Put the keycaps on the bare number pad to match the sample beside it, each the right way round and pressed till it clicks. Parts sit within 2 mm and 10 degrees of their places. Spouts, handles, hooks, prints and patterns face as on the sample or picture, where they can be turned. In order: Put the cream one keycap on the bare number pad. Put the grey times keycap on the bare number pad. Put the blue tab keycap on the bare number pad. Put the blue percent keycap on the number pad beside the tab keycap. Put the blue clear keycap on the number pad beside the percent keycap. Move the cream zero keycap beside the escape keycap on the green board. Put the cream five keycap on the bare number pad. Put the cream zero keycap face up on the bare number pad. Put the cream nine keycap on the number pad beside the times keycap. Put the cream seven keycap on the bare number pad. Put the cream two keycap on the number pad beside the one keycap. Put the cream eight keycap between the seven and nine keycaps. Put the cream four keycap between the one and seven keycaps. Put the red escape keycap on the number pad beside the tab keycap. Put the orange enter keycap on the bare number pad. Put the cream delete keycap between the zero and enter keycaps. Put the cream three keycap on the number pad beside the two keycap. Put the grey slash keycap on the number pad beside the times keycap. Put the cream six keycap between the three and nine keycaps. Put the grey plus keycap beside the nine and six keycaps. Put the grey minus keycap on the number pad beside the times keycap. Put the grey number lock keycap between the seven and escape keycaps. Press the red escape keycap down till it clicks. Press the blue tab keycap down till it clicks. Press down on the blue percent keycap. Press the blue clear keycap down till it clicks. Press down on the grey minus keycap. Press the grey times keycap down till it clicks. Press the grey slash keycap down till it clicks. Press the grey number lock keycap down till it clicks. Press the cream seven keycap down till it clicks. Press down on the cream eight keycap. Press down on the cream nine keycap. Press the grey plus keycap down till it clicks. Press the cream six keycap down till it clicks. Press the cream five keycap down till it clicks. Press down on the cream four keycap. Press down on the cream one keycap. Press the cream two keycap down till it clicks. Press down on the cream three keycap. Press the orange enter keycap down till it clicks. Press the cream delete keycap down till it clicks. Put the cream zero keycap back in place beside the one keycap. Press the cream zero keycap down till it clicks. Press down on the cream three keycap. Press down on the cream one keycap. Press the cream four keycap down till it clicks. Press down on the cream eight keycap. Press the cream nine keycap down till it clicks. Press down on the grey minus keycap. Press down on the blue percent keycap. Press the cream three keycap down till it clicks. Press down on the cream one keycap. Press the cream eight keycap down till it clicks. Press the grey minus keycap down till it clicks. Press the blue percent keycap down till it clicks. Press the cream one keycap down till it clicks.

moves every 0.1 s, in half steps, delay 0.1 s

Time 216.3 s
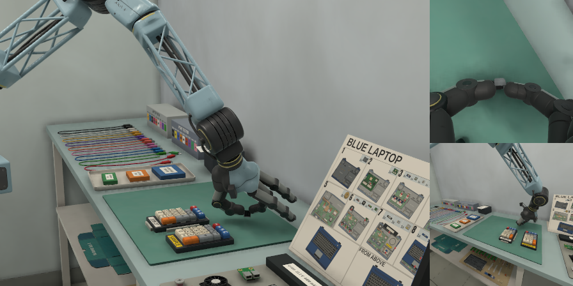C514 R522632609524583551597483482010t500480658i530611667m500514660r470610668e434496618

R505506509520480498500e531540472
R502508504510492499500
R500502500506498499500
hold
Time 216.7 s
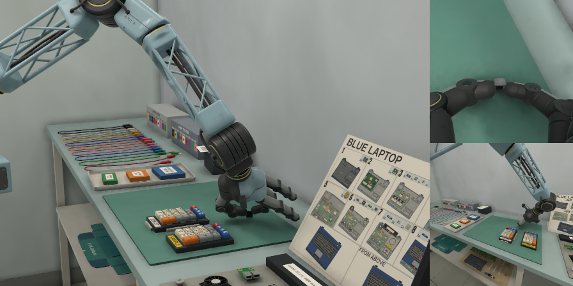C514 R523633610519577560598484489010t500480658i530611667m500514660r470610668e438501614

hold
hold
R500506500502500502500
R500512502502500504500
R500514502
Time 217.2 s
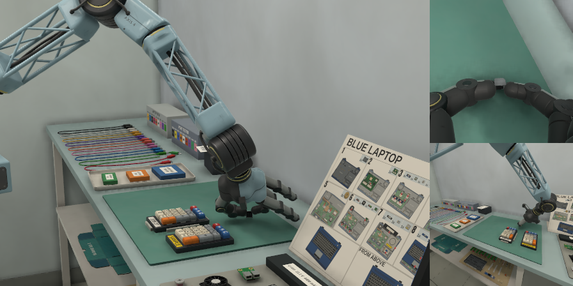C514 R523634611519577562598485489010t500480658i530611667m500514660r470610668e439503614

R500508500
hold
hold
hold
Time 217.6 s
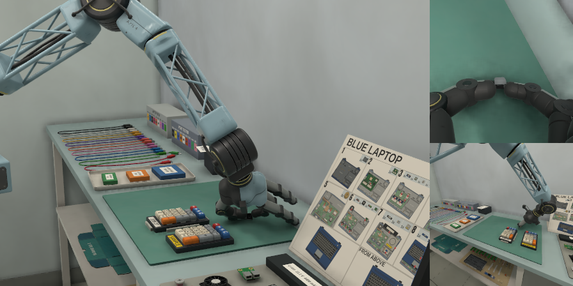C514 R523636611518577562598486489010t500481658i530611667m500514660r470610668e440503613

Rt500501500
Rm500499500
Rt500499500m500501500
hold
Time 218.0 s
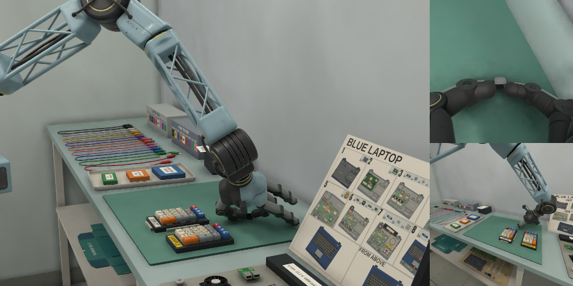C514 R523636611518577562598486489010t500481658i530611667m500514660r470610668e440503613

Rt500498500m500502500
Rt500498500
Rt500496500m500504500
R500500500t500495500i500505497m500507500r500504497
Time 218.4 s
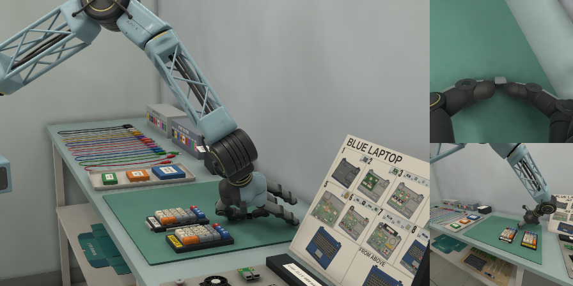C514 R523636611518577562598486489013t500479658i530611667m500516660r470611668e440503613

Rt500497500i500509494r500509494
Ri500510492r500510492
Ri500508494r500509493
hold
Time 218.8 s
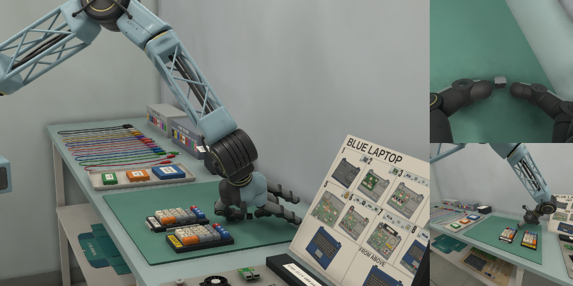C514 R523636611518577562598486489023t500475658i530620661m500522660r470619661e440503613

Ri500503497r500504497
Ri500501499
Ri500501499
hold
R500498500
R500492500
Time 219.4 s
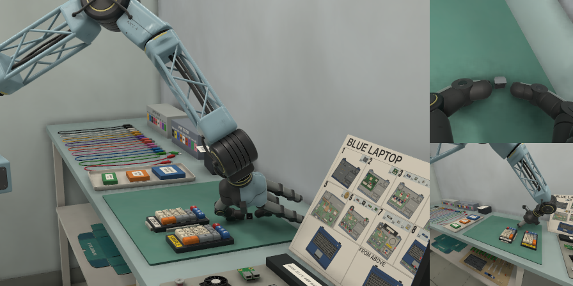C514 R523636611518577562598486489024t500475658i530624657m500522660r470625657e440503613

R500484500
R500474500494500501500
R500468500486500504500
R498468504467500510500e469460548
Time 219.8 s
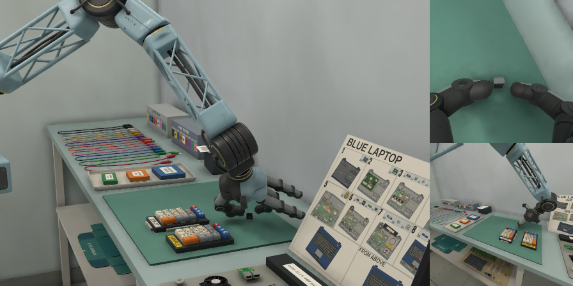C514 R523631610517581556599487490024t500475658i530624657m500522660r470625657e437500616

R498474504447500516500e461452563
R500478504436502519500e463462579
R500488502434504520500e474484591
R502496502442506519500e488506594
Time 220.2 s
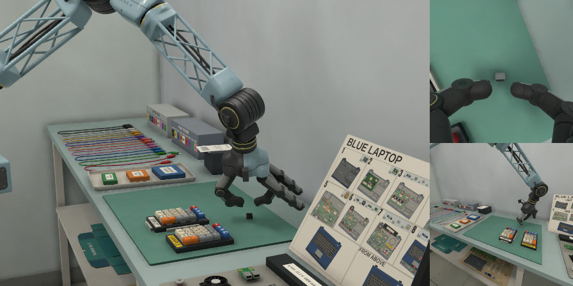C514 R522628610505598518600496491024t500475658i530624657m500522660r470625657e431493630

R504496500453504513500
R502498500471502509500
R500500500487502506500
R500500500
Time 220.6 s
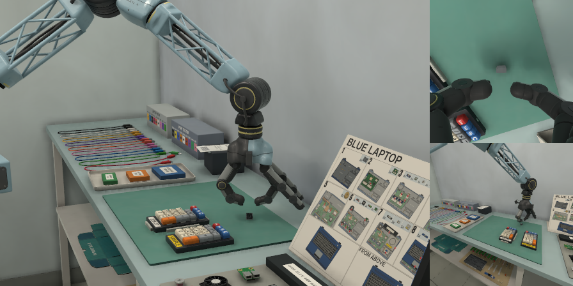C514 R522627610500600501599500489024t500475658i530624657m500522660r470625657e431496642

R500500500498500500500
hold
hold
R500500498498500500500
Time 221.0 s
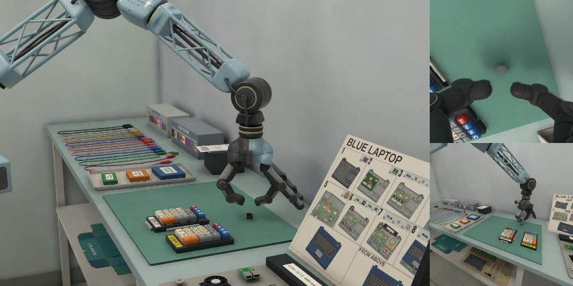C514 R522627610500600500599500489024t500475658i530624657m500522660r470625657e431496643

R498500502484500498500e491500527
R499502508463500496500e480504559
R500502514447498494500e476514589
R502504514437498493500e475532614
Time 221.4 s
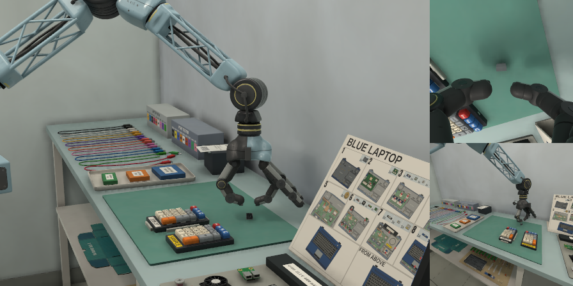C514 R522627610503596474599494490024t500475658i530624657m500522660r470625657e428497653

R502508514433496491500e478554625
R502516516431494492500e482574627
R501522512439492495500e490580608
R503522508459494497500e494566575
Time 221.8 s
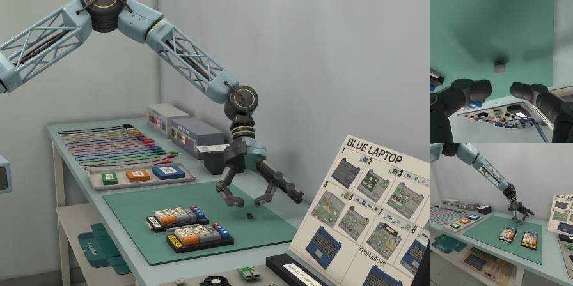C514 R523630612508579439599488496024t500475658i530624657m500522660r470625657e425510676

R500522502480496498500
R498524500
R498524500
R500520500
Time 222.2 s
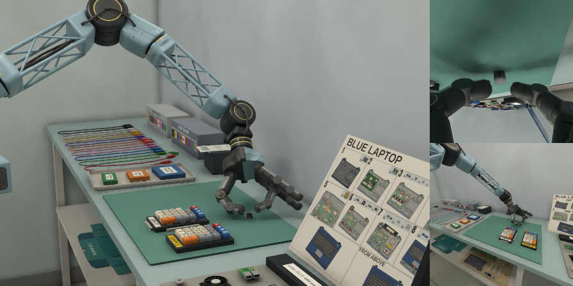C514 R523635612509573433599487499024t500475658i530624657m500522660r470625657e425517681

R500512500
R500506500
hold
hold
hold
